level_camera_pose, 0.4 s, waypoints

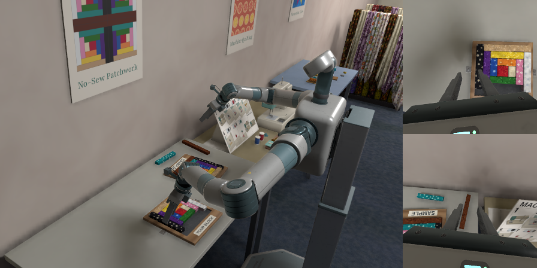R 79 891 1936, -47 82 34, 59 0 81, 45. L -69 1011 1198, -29 95 11, 36 0 93, 50. Base. Camera 1106, 3 46 89, 100 -7 0
R520723734453582534559500581045 L483753550471595511536500593050 B500500500

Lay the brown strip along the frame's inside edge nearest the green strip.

R518758730455581538565500576045 L448745547445584498497500600050
